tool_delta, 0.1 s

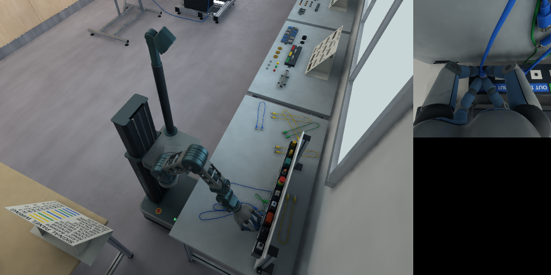R 246 1314 384, 65 65 -39, 76 -54 36, 14, tips 0 -22 156, 22 0 157, 0 11 152, -12 0 152. Base. Camera 1385, -1 81 59, 100 1 0

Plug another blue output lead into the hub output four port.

R500501500500500500518t500495501i504500500m500514505r488500505
